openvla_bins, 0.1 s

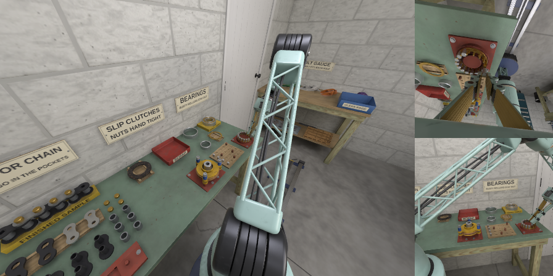R 321 -41 997, -41 91 8, 76 39 -51, 13. Base. Camera 670, 0 -79 -61

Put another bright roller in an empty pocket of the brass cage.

127 131 131 128 128 128 13 128 128 128
